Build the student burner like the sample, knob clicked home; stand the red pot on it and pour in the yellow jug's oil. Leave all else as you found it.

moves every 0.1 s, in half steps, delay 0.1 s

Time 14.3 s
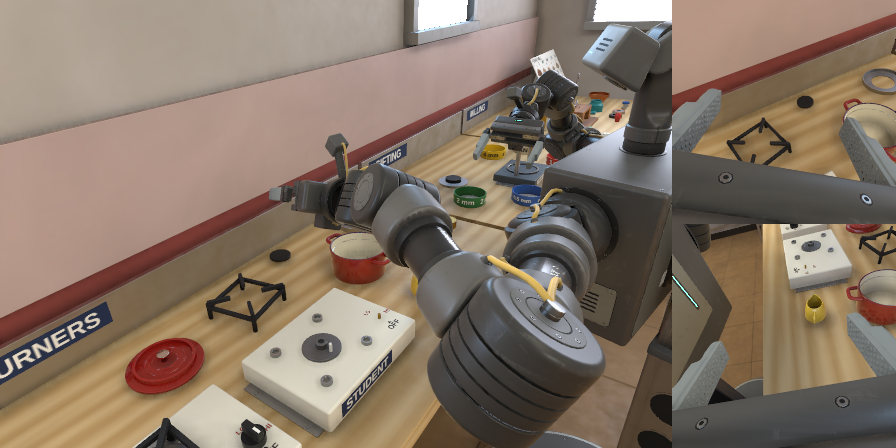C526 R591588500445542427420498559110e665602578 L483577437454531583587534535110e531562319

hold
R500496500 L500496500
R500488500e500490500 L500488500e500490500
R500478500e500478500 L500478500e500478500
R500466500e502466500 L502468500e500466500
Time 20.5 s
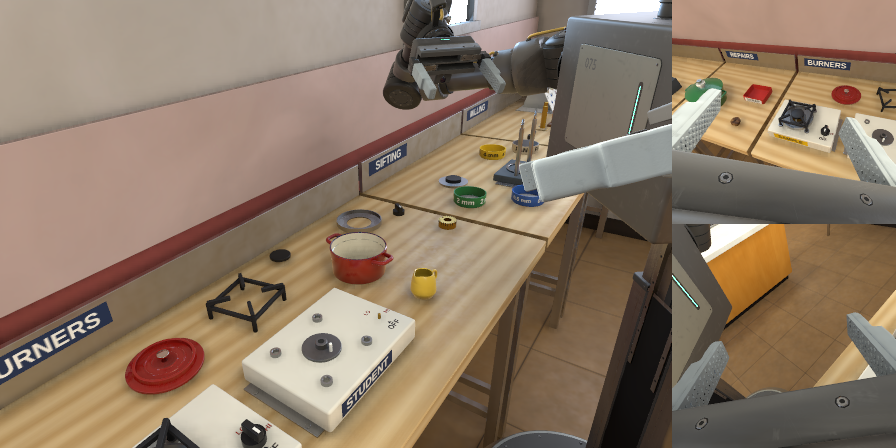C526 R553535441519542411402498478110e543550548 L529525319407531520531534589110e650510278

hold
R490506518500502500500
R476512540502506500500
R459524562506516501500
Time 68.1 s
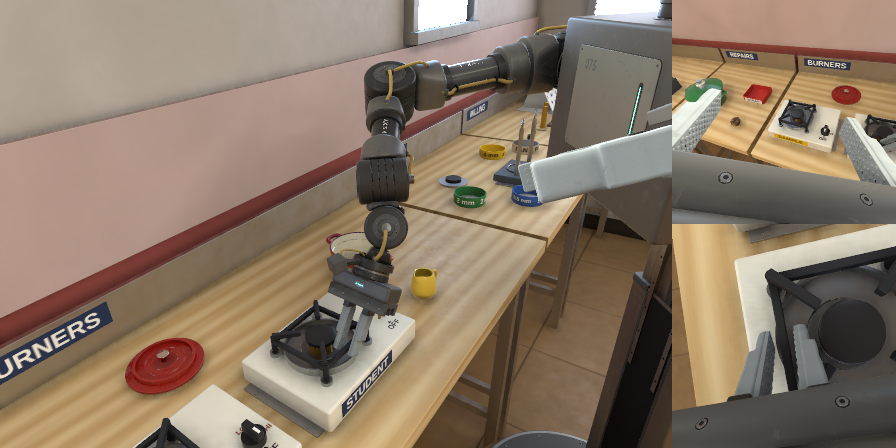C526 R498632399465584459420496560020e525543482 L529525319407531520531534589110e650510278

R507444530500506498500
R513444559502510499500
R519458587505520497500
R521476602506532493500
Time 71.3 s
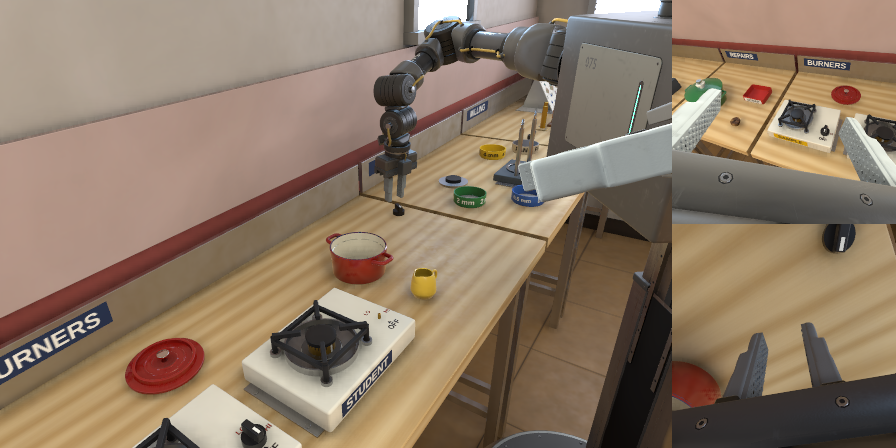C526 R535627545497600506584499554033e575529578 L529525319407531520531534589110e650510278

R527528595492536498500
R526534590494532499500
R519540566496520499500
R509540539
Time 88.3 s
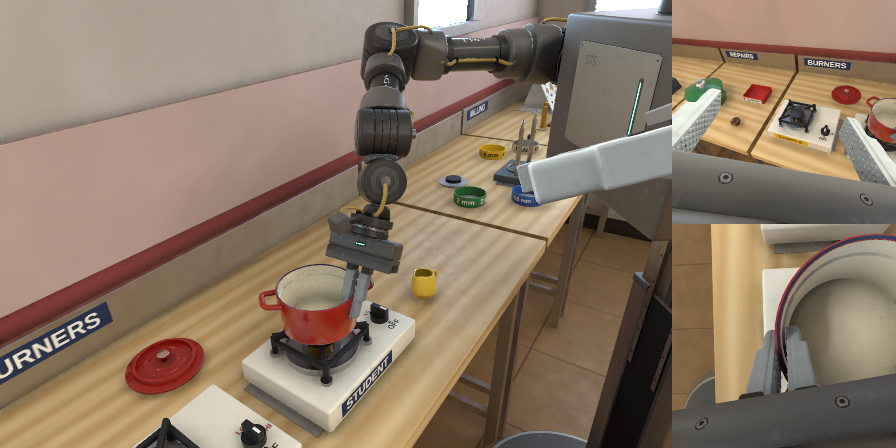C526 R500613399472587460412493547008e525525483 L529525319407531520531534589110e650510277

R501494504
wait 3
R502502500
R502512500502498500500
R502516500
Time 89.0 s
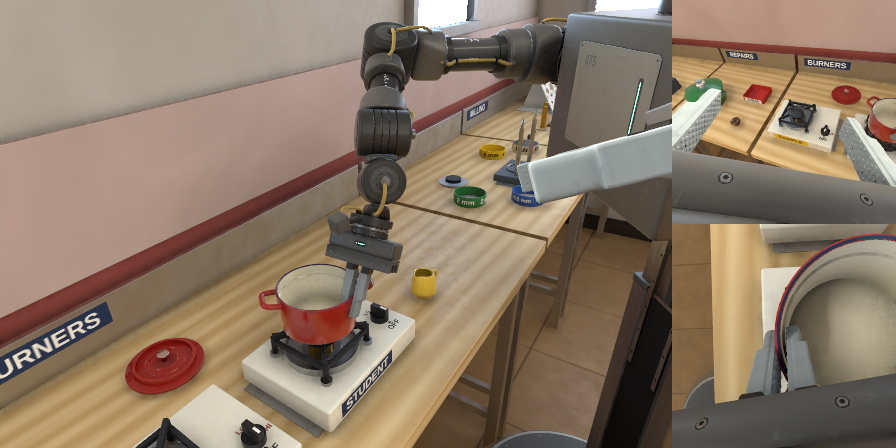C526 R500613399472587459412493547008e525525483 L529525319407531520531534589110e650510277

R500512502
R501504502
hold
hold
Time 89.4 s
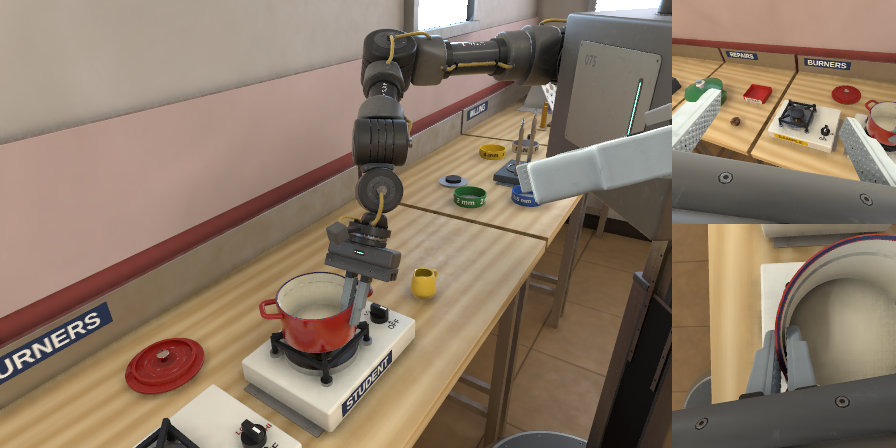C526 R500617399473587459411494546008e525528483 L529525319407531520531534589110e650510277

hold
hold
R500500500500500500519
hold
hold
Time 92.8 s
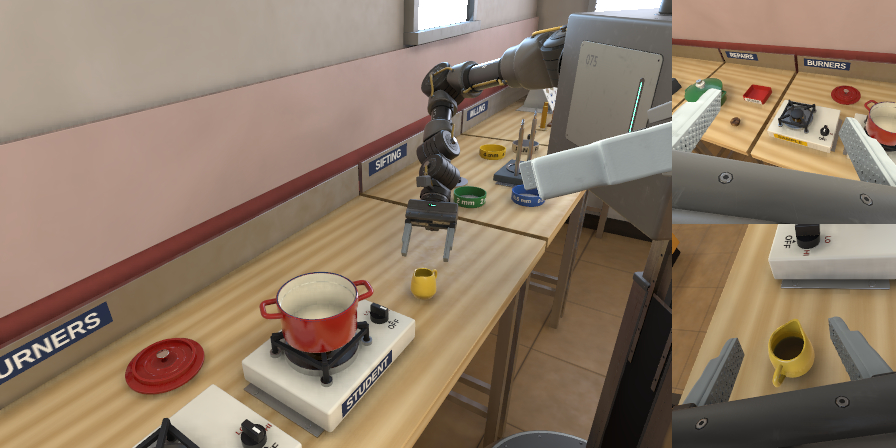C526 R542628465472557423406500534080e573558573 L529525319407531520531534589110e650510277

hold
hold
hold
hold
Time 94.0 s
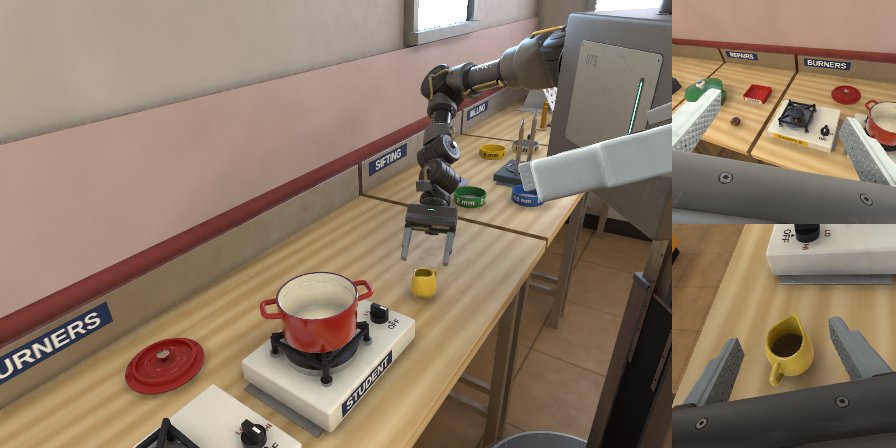C526 R542631464472557423406500534080e572560572 L529525319407531520531534589110e650510277

R494550480500504500500
R496554481
R494550482
R496540489
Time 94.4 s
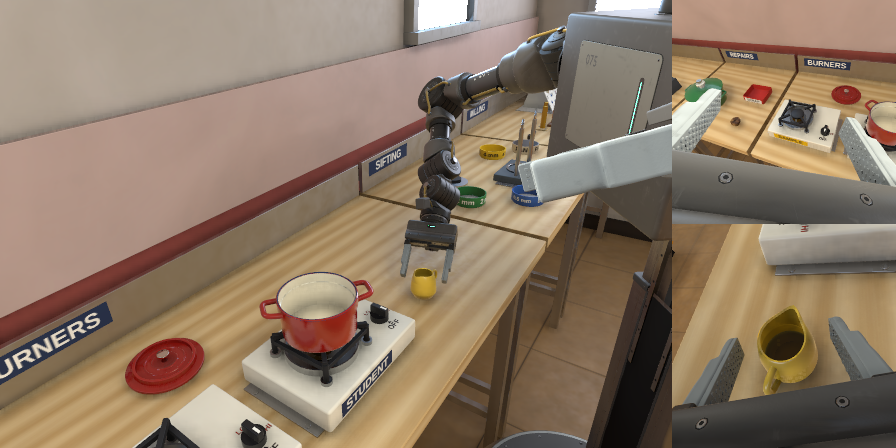C526 R541640460471557424407500536080e570567567 L529525319407531520531534589110e650510277

R497526495
R500512500
hold
hold
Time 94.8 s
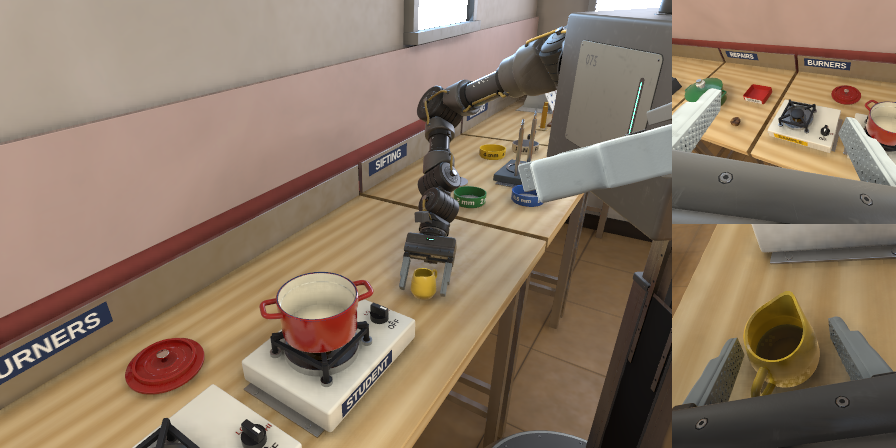C526 R540646459470557424407500536080e569571564 L529525319407531520531534589110e650510277

R500500500500500500460
R500500500500500500460
R500500500500500500460
R500500500500500500460
R500500500500500500460
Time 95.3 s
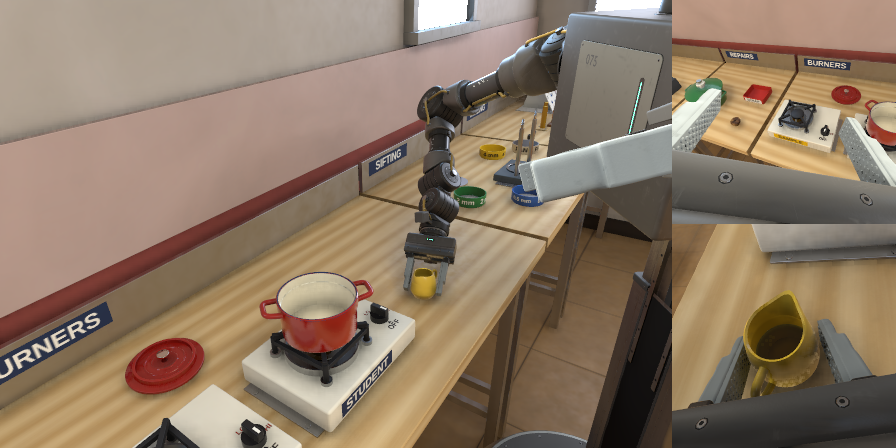C526 R540646459470557424407500536056e569571564 L529525319407531520531534589110e650510277

R500500500500500500490
R500500500500500500490
R500500500500500500490
hold
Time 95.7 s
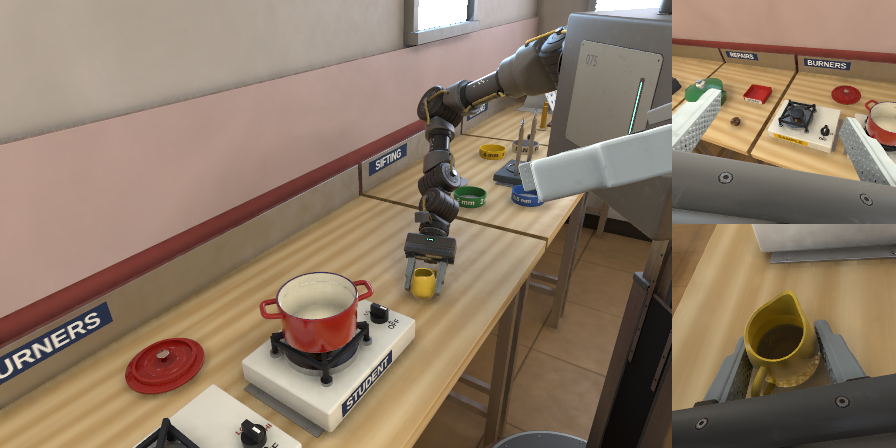C526 R540646459470557424407500536056e569571564 L529525319407531520531534589110e650510277

hold
hold
hold
R500480500e495486505
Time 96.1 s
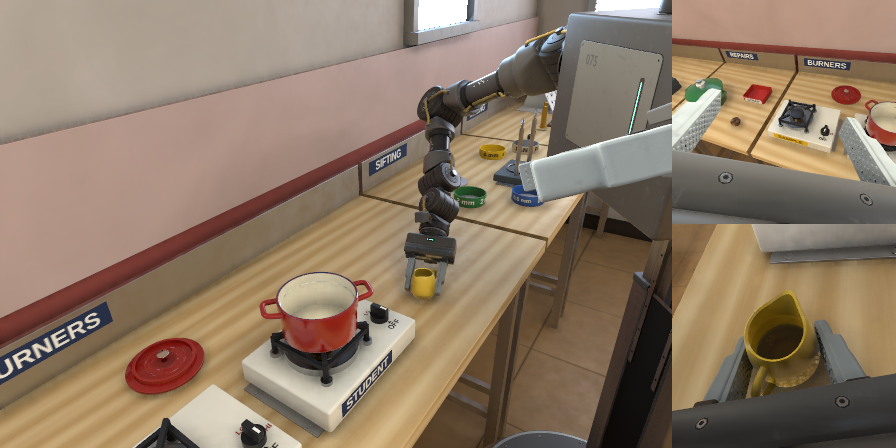C526 R540646459470557424407500536056e569571564 L529525319407531520531534589110e650510277

R499458498500502500500e494474509
R494426492500508500500e493464513
R487408485500512500500
R477398474500516498500
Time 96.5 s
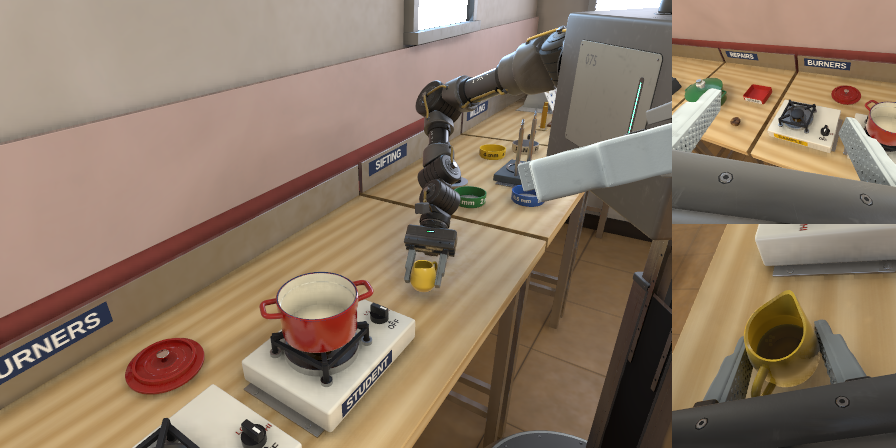C526 R540638458469557424408500538056e568567566 L529525319407531520531534589110e650510277

R469398464500518498500
R460404452500518498500
R454414444503518497500e411444440
R448424434504518493500e390420419
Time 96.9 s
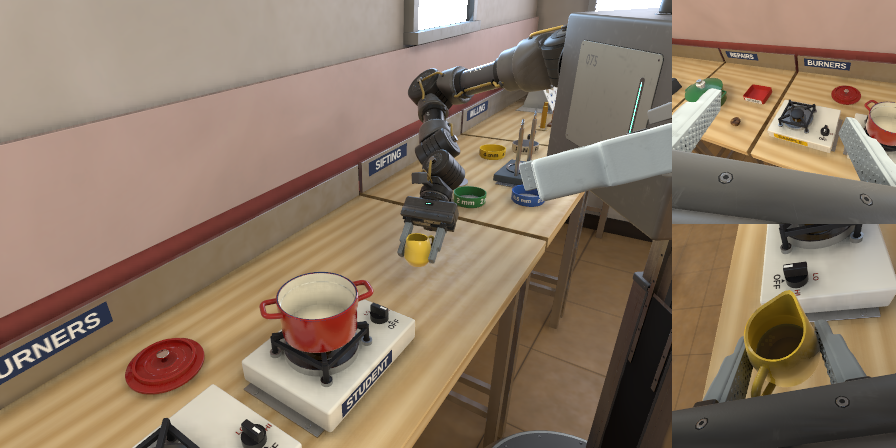C526 R534618452461558429413501549056e561560564 L529525319407531520531534589110e650510277

R445434429507518489500
R442442425508520485500
R440450422508520481500
R439462418510518476500
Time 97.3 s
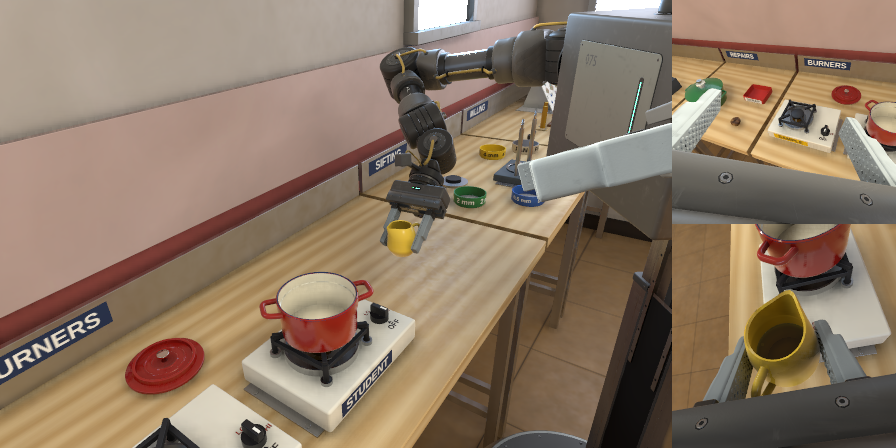C526 R523605438456563436420505560056e538541544 L529525319407531520531534589110e650510277

R439472418511518472500
R443484421510516467500
R449494426508514467500e482454395
R460502441506508475500
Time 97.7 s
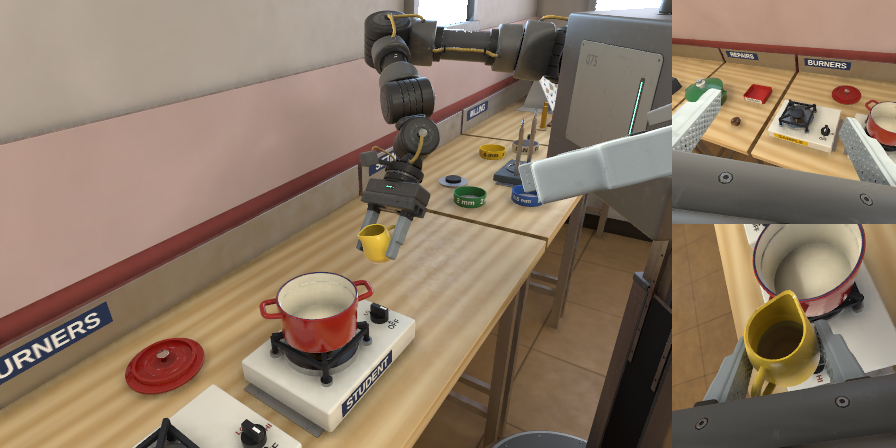C526 R511599421462575446429514569056e527520516 L529525318407531520531534589110e650510277

R471506458503504486500
R485506478
R496502493
R500498500
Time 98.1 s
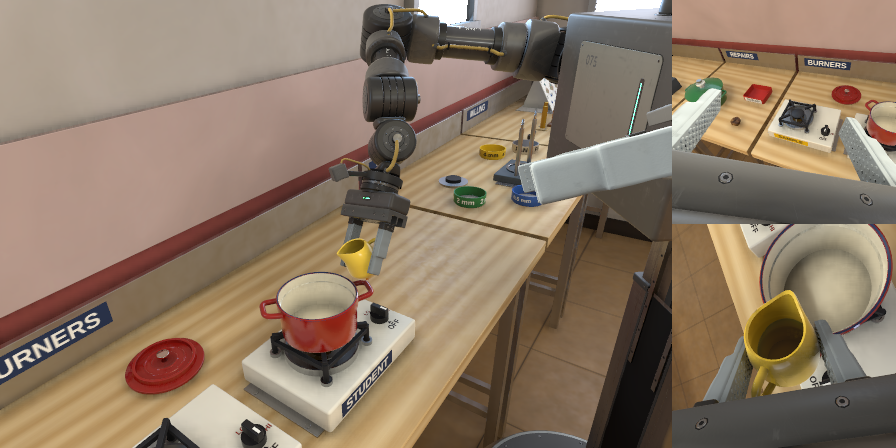C526 R505600412470581450434520572056e526518504 L529525318407531520531534589110e650510277

hold
hold
R500500498503504488500
R501498496505510479500
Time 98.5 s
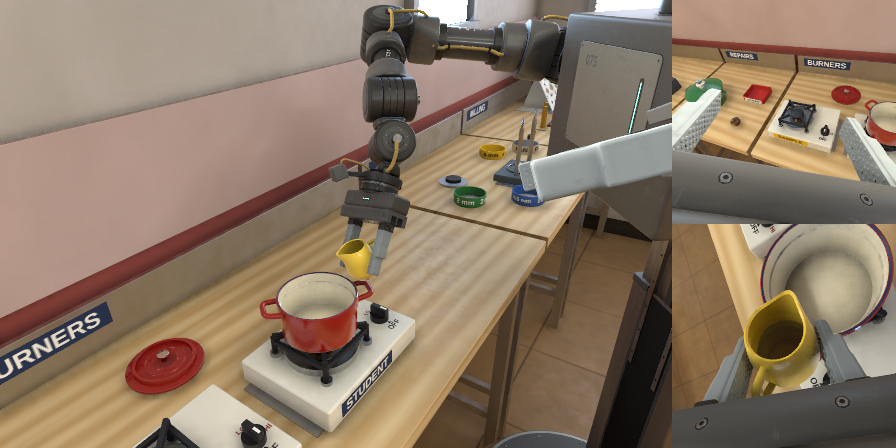C526 R505600412470581450434520572056e526518504 L529525319407531520531534589110e650510277

R502496492507512471500
R502498490506514466500
R500500490507516463500
R500500490505516462500
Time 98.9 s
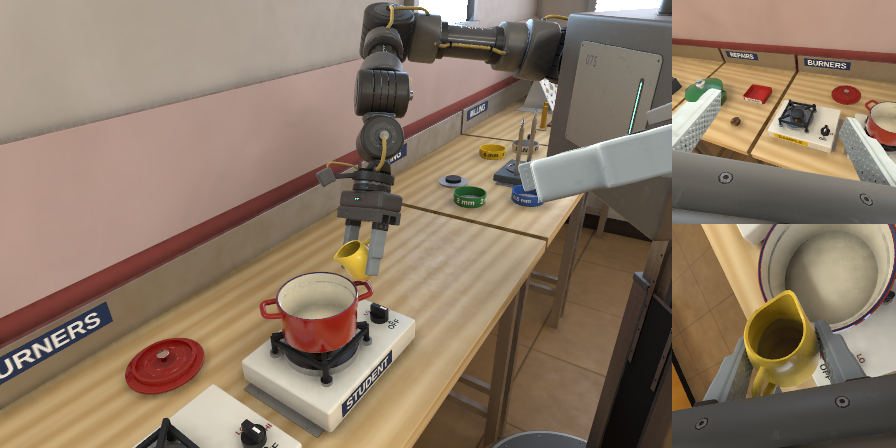C526 R505600410482587455444529578056e525517499 L529525319407531520531534589110e650510277

R500500492504516464500
R500500492502516466500
R500500492502514466500
R500500492500514465500
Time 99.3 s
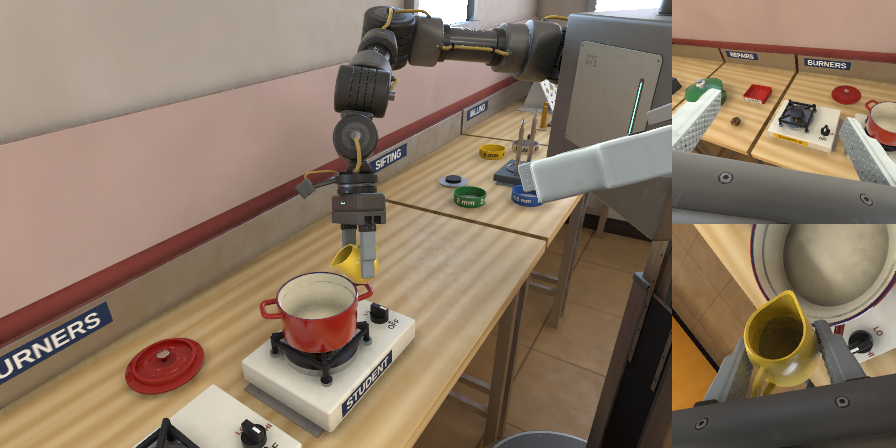C526 R505600408500591459462538584056e525518493 L529525319407531520531534589110e650510277

R498500491500514467500
R496498491499514469500
R496498493499512471500
R497498495498512473500
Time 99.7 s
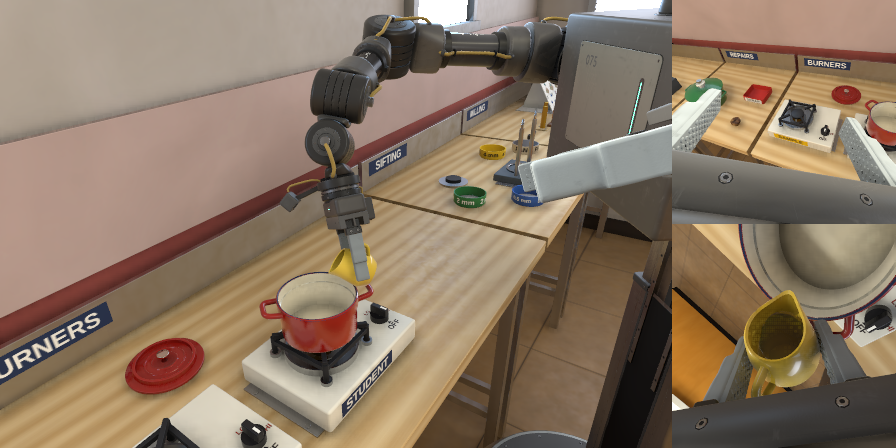C526 R504600406517589458481545587056e525522488 L529525319407531520531534589110e650510277

R497496495498510475500
R495496495498510475500
R493496494498510475500
R493498494496512474500
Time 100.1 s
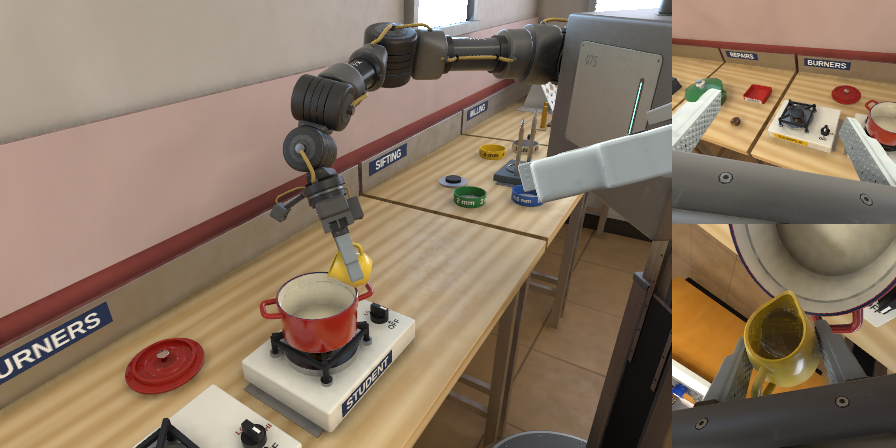C526 R504600405530584455496548587056e525525483 L529525319407531520531534589110e650510277

R493496494496512474500
R493496496496512474500
R493496496496510474500
R493498496494510474500
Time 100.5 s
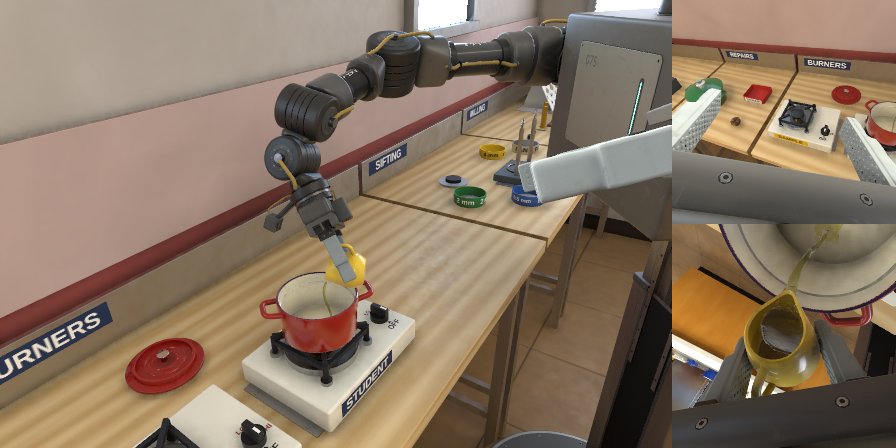C526 R502599404541576450512550586056e526529477 L529525319407531520531534589110e650510277

R493496496493510476500
R490496498493512476500
R490492498493512476500
R490488500491512475500
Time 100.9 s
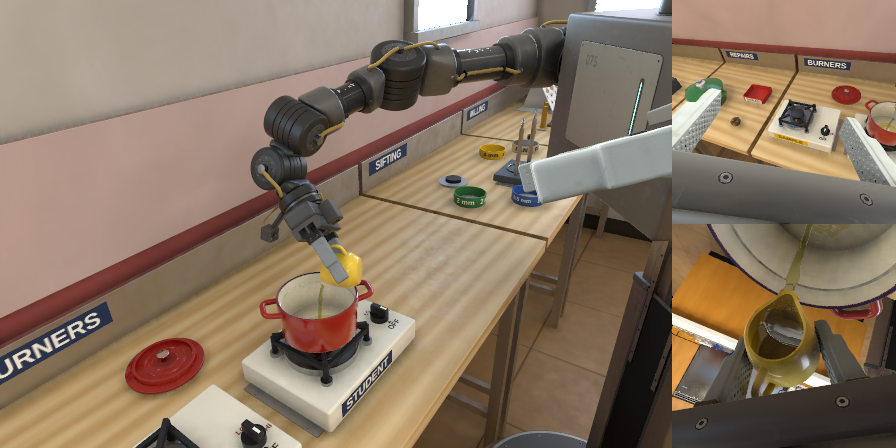C526 R500598403550566444527550582056e527533471 L529525319407531520531534589110e650510277

R490484498491510475500
R490482500491510475500e504526493
R488478499490512473500e501526504
R488478499488514473500e500528508
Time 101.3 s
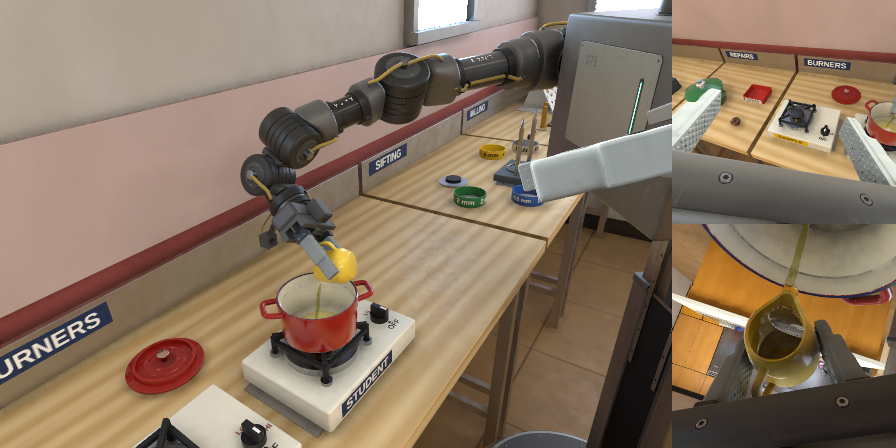C526 R498595403556553436542548577056e528538468 L529525319407531520531534589110e650510277

R490478500488512474500e502528509
R491484502490510479500e499522514
R494490501493506486500
hold
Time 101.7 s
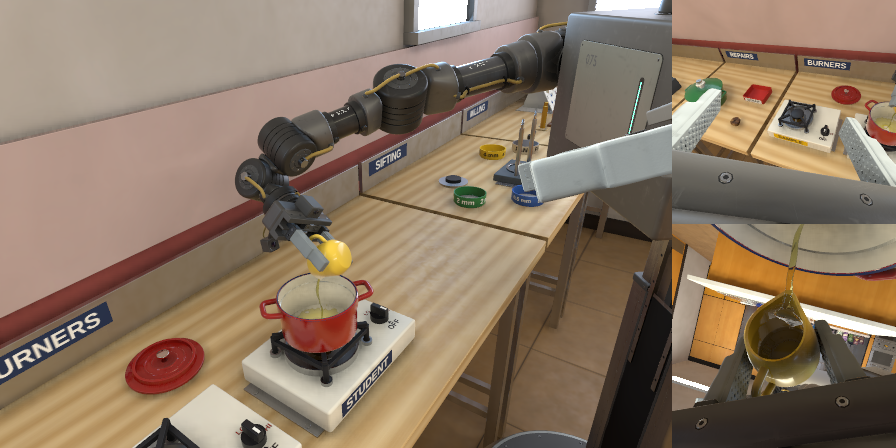C526 R496591403558538428556545570055e528543470 L529525319407531520531534589110e650510277

hold
hold
hold
hold
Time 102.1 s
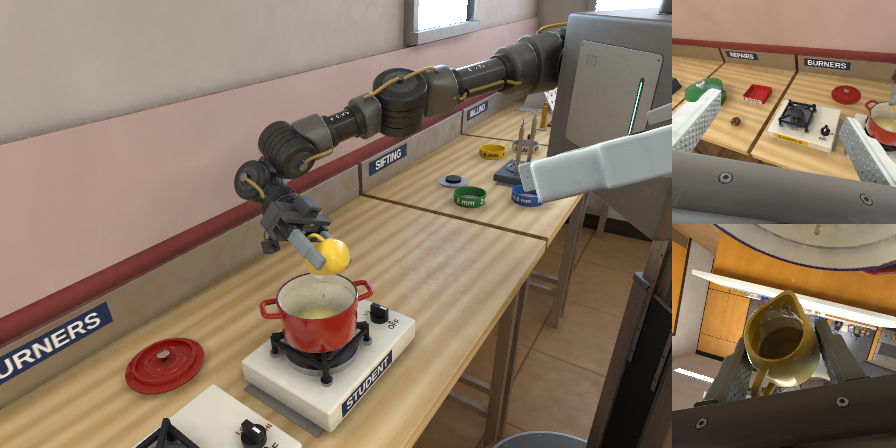C526 R496591402559536427558544568055e528545470 L529525319407531520531534589110e650510277

hold
R501500502501500502500
R504506501506496510500
R508512502508492518500
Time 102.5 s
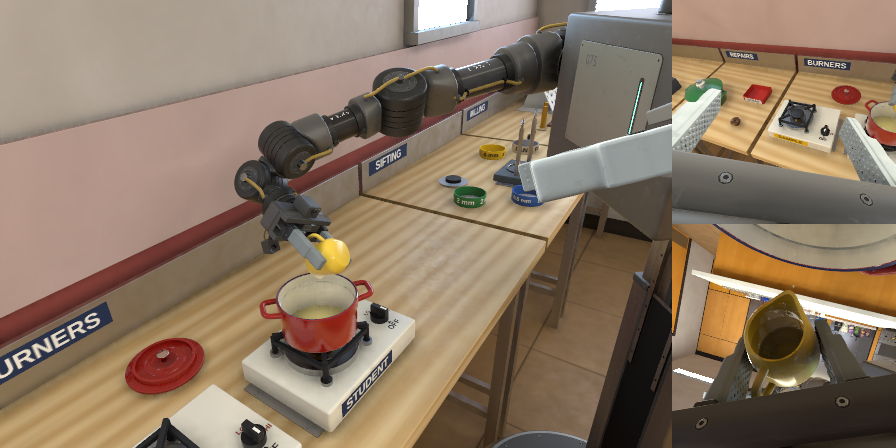C526 R496591403558536427558544568055e528544470 L529525319407531520531534589110e650510277

R514522501512488527500
R516526502513486532500
R516526502515484534500
R514522503512484536500
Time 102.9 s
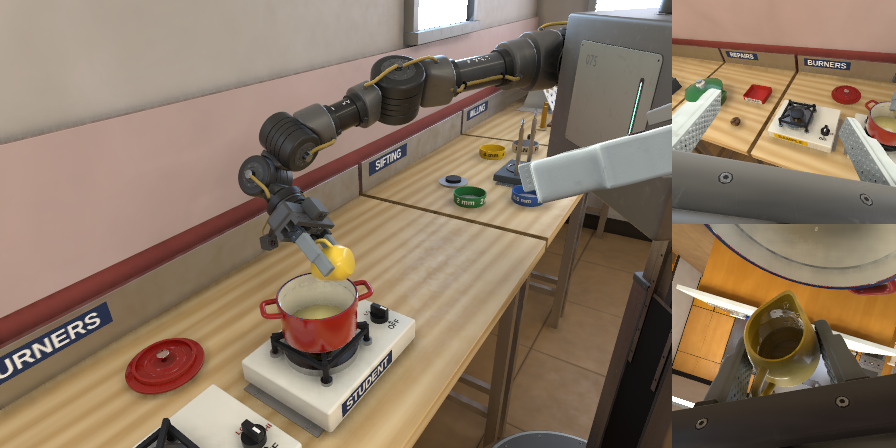C526 R498595403556551435545548576055e527538472 L529525319407531520531534589110e650510277

R515516506512484536500
R515510506510484535500
R513504507510484537500
R513502507508484537500
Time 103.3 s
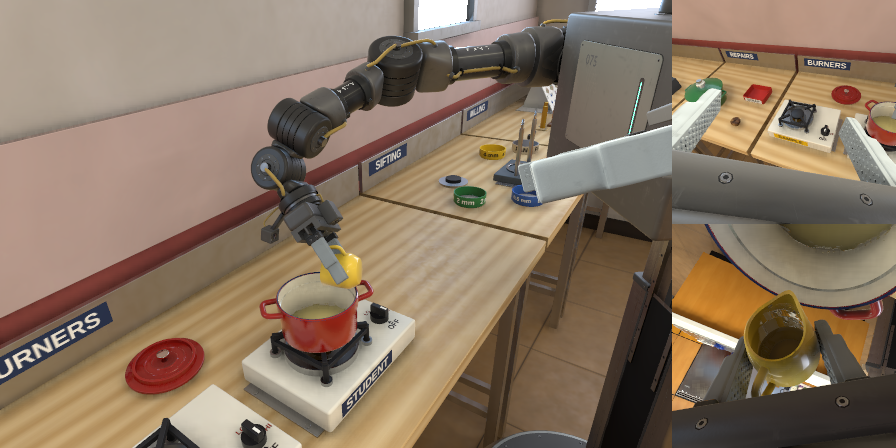C526 R501599403548569445524550583055e526530476 L529525319407531520531534589110e650510277

R510502509506484536500
R510502509506484536500
R508502508506484536500
R508502508504484536500
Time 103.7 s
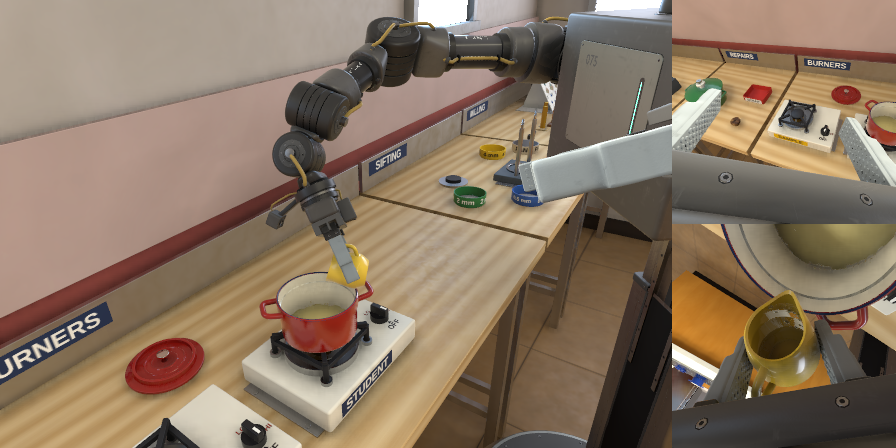C526 R503600405534582454501549587055e525522482 L529525319407531520531534589110e650510277

R506502510502486535500
R506502510502486535500
R504500511501484537500
R504500511500484537500
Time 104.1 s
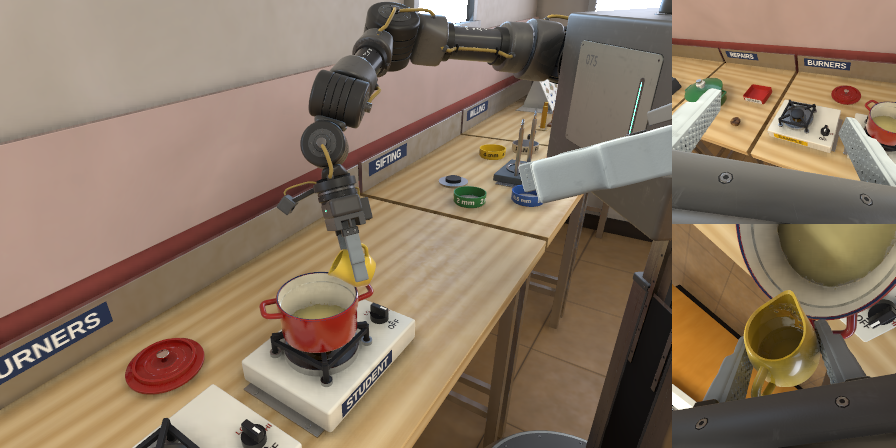C526 R505600406517589458480545587055e526516487 L529525319407531520531534589110e650510277

R502498511500484537500
R502498511498486536500
R500496508497486532500
R502498509498488526500
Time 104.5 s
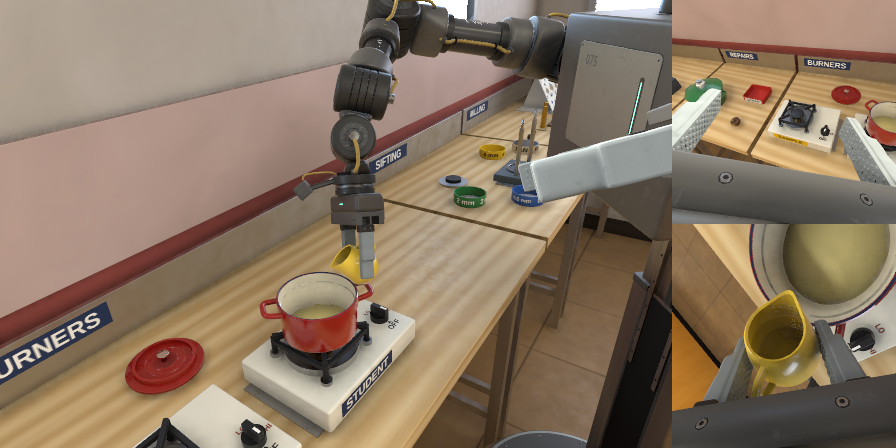C526 R505600408497591459459537584055e526512492 L529525319407531520531534589110e650510277

R501500506498492516500
hold
hold
hold
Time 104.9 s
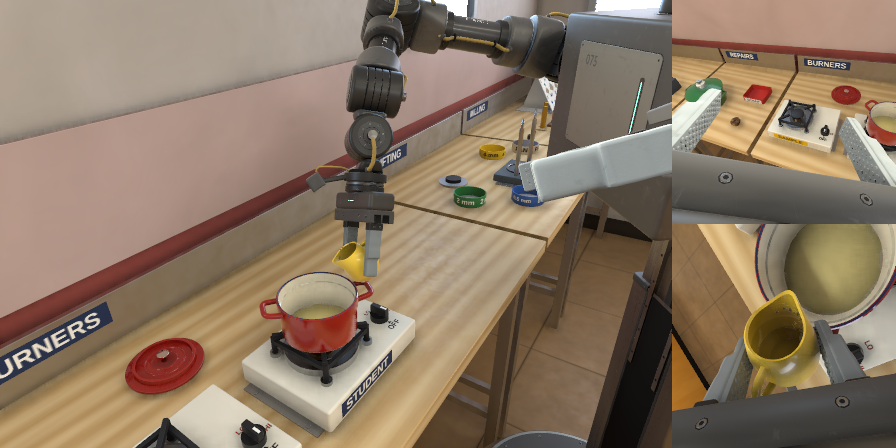C526 R505600410489589457450533580055e526510494 L529525319407531520531534589110e650510277

R511494515501500506500
R521490532499500512500
R526490545498498524500
R529494552497496532500
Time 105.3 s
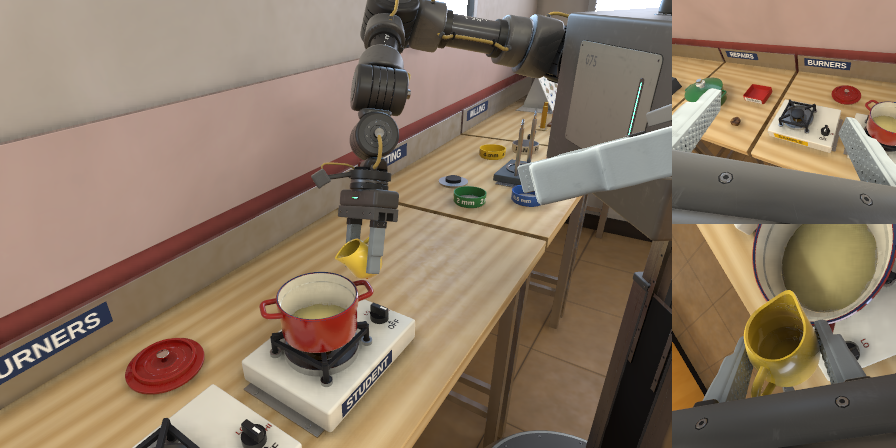C526 R507599412485589457449530580055e527509497 L529525318407531520531534589110e650510277

R532500555495494538500
R534504555493492537500
R537512560493488537500
R543516563492486535500
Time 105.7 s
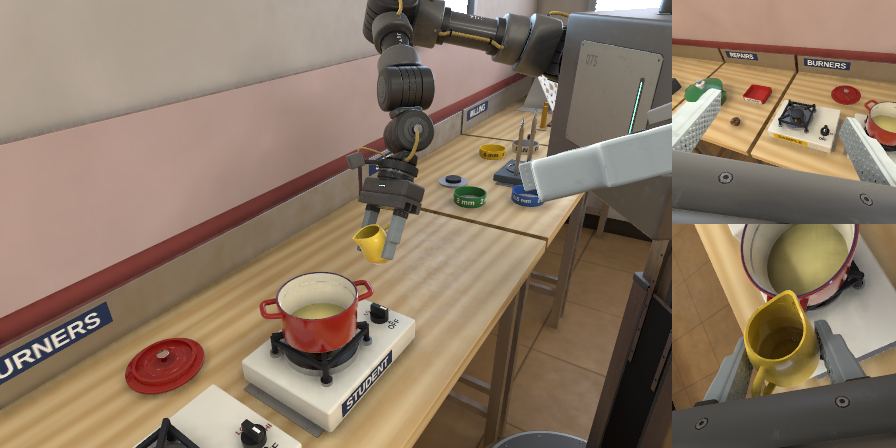C526 R513599423466581453440519577055e528509508 L529525319407531520531534589110e650510277

R548526569490482533500
R551534572491480531500
R554546574490478526500
R554554574491476522500
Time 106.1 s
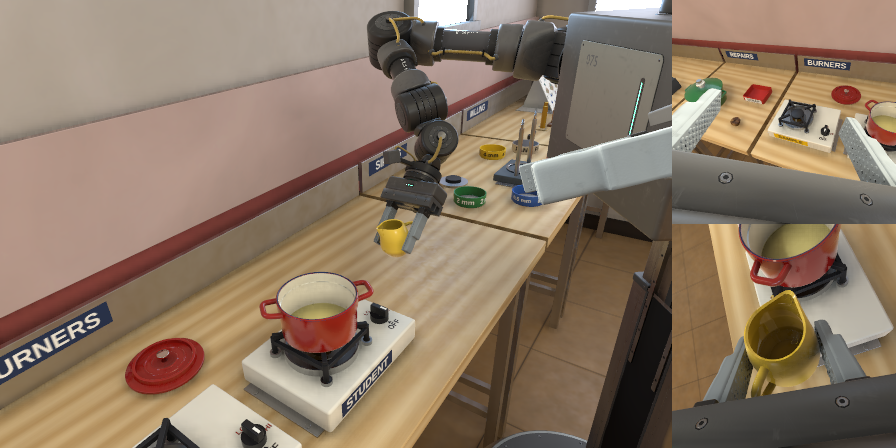C526 R522604436455569444428508569055e532527531 L529525318407531520531534589110e650510277

R552566574492474519500
R552574568492474515500
R544584556493474511500e606570574
R540596546496472507500e574544544
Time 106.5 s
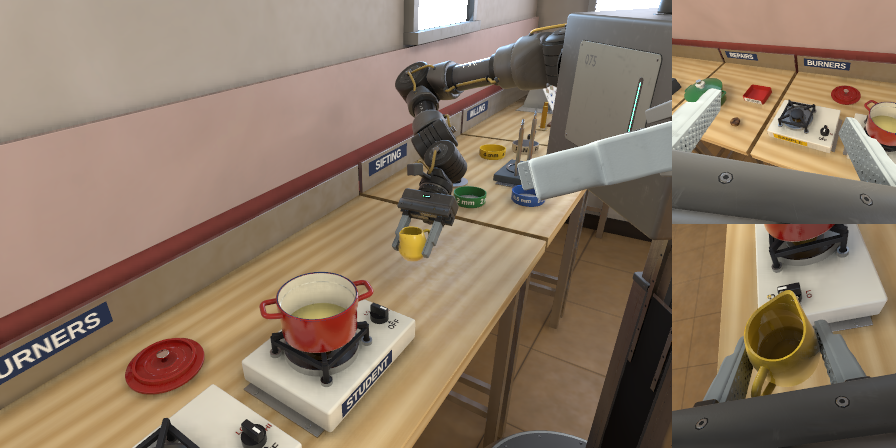C526 R533617451457560433417502555055e556557561 L529525319407531520531534589110e650510277

R531604536499474504500e543536518
R523604524500476502500e521536499
R513584513500484500500
R507558506500492500500
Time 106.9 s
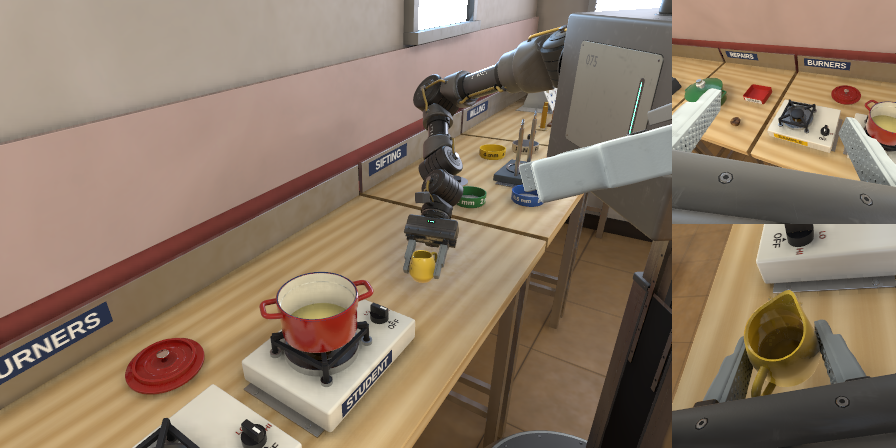C526 R539636458468557425408500540055e567565566 L529525319407531520531534589110e650510277

R504536501
R502522499
R500512500
hold
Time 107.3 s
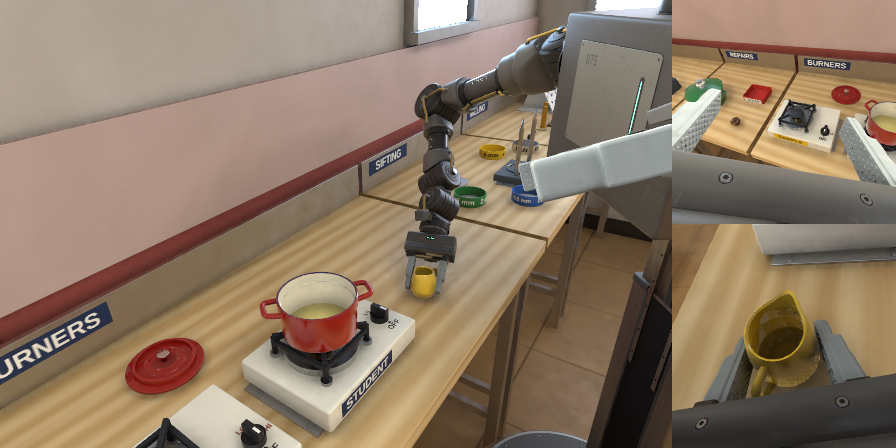C526 R540646459470557424407500536055e567570564 L529525319407531520531534589110e650510277

hold
R500500500500500500521
hold
hold
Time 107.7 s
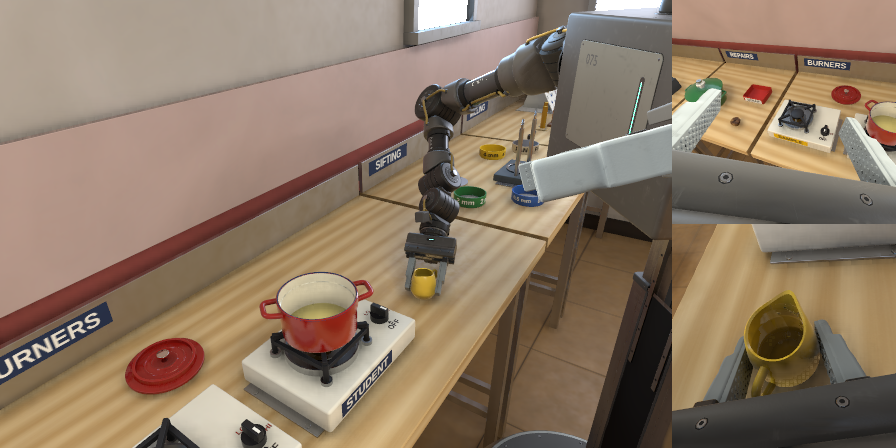C526 R540646459470557424407500536058e567570564 L529525319407531520531534589110e650510277

hold
hold
R500486500
R500468500
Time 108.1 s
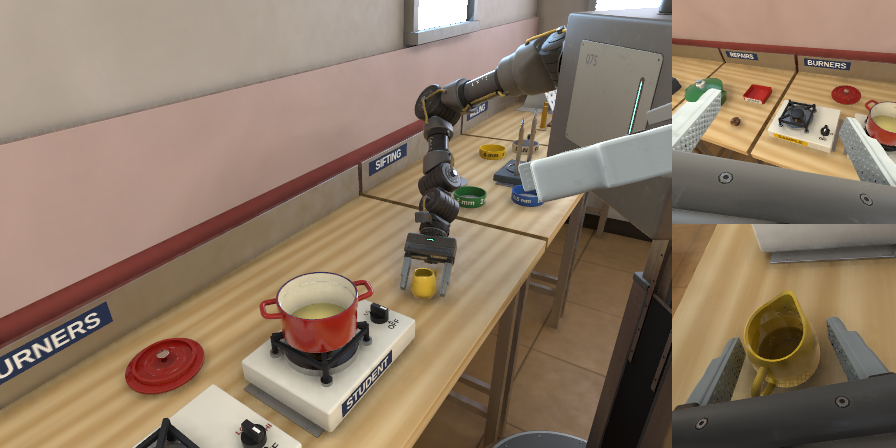C526 R540646459470557424407500536076e567570564 L529525319407531520531534589110e650510277

R498440500
R497416495
R489406477e476448507
R483414457e456456486
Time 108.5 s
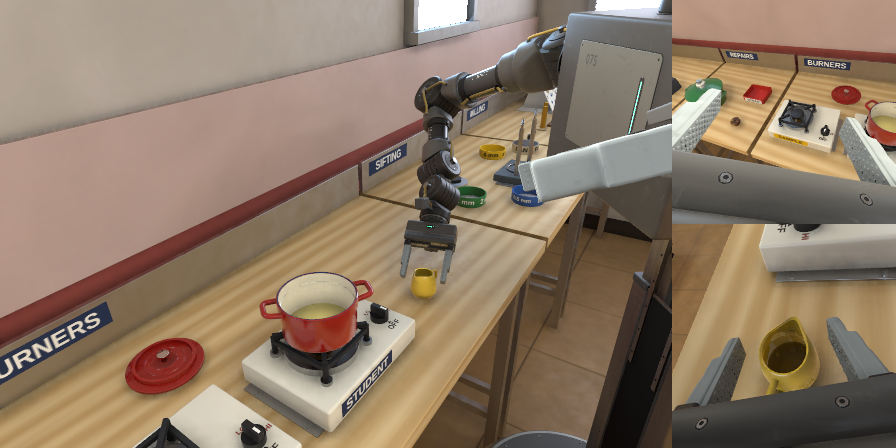C526 R540635459470557424407500537076e567564567 L529525319407531520531534589110e650510277

R482434453
R484452461
R492476480
R497490493
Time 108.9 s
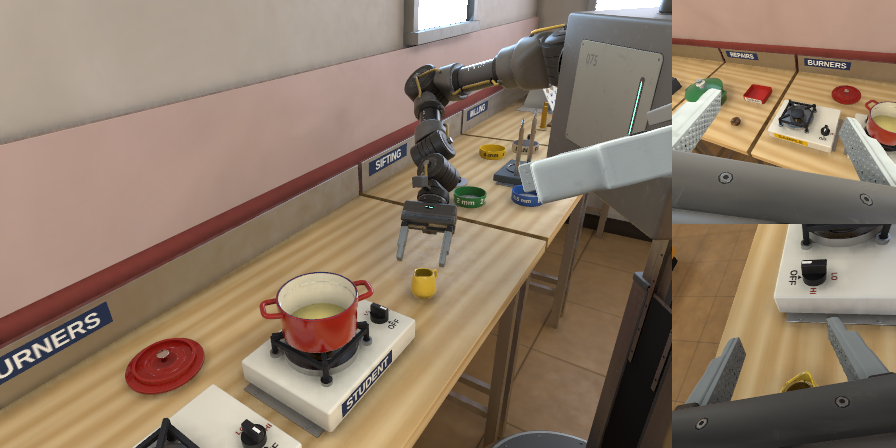C526 R537621451470557424407500536076e559557563 L529525318407531520531534589110e650510277

hold
hold
hold
hold
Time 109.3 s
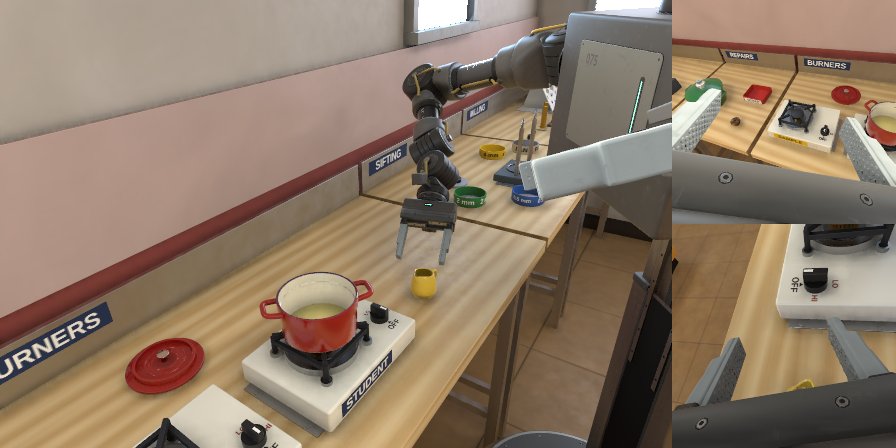C526 R537620450470557424407500536076e558557563 L529525319407531520531534589110e650510277

hold
hold
hold
hold
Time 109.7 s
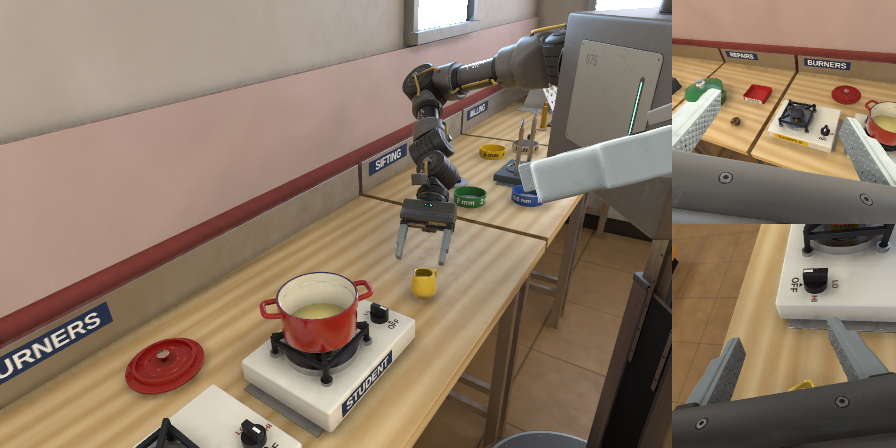C526 R537620450470557424407500536076e558557563 L529525319407531520531534589110e650510277

hold
hold
hold
hold
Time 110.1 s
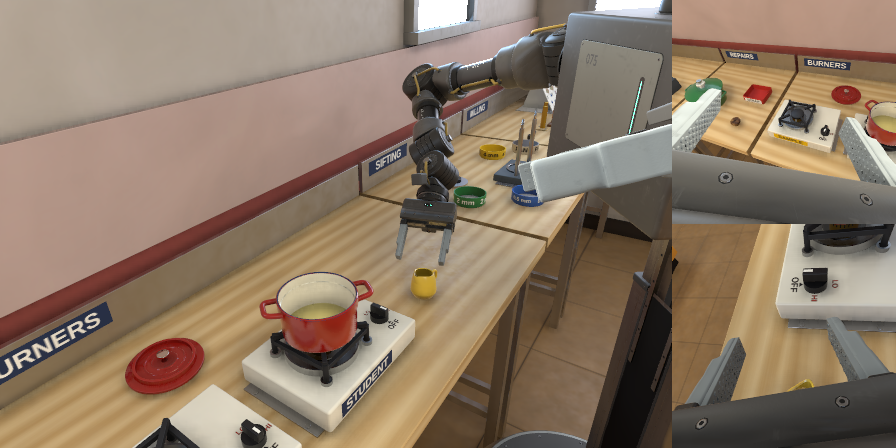C526 R537620450470557424407500536076e558557563 L529525319407531520531534589110e650510277

hold
hold
hold
hold
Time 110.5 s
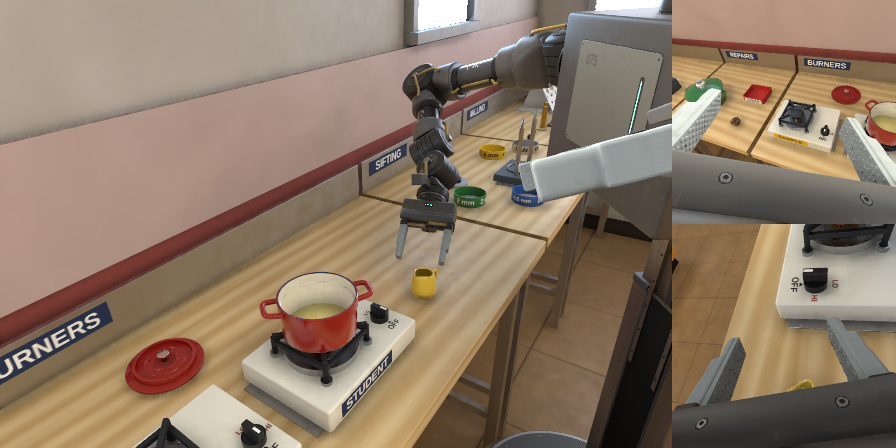C526 R537620450470557424407500536076e558557563 L529525319407531520531534589110e650510277

done
